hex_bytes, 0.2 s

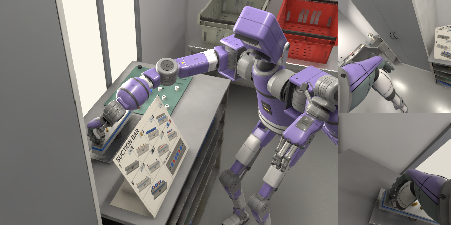R -313 1146 1262, 0 100 0, -84 0 54, 19, tips 13 29 124, 24 63 126, 7 63 126, -10 43 56. L 350 812 832, 0 100 0, 79 0 61, 96, tips 15 12 123, 21 -106 124, 4 -106 125, -13 -107 122. Base. Camera 2033, 0 62 79, 100 0 0

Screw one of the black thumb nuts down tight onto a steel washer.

800800800800800800C678007E48058028178047FD823807800800800800800800800800800000800800800800800800800800800800800800800800800
